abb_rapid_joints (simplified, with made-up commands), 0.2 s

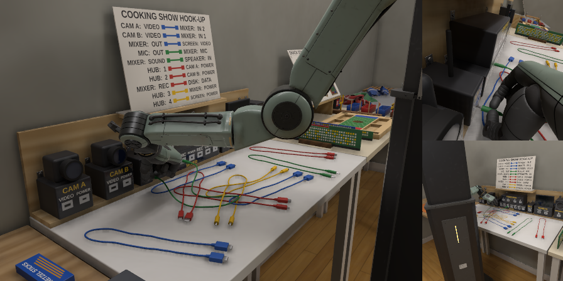R joints 34 21 66 -47 -89 127, 447 -454 40, 14 -39 -91, -88 -48 7, 0, tips 22 43 129, 25 64 132, 8 55 75, -13 52 67. Torso joints 758. Base. Camera 624 500 426, -33 -90 -27, -94 35 -1
MoveAbsJ [33.7,21.3,65.7,-47.0,-88.5,127.0], v10, fine, tool0;
g_MoveTo 0.0;
Set_thumb [21.6,42.9,129.1];
Set_index [24.7,64.4,131.9];
Set_middle [8.3,54.6,75.1];
Set_ring [-13.5,52.2,67.0];
Set_torso [757.8];
Set_base [0.0,0.0,0.0];

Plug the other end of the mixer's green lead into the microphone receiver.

MoveAbsJ [34.1,22.9,63.3,-47.0,-87.6,127.4], v50, fine, tool0;
Set_thumb [23.6,54.9,123.1];
Set_index [27.7,50.4,121.9];
Set_middle [8.3,54.6,75.3];
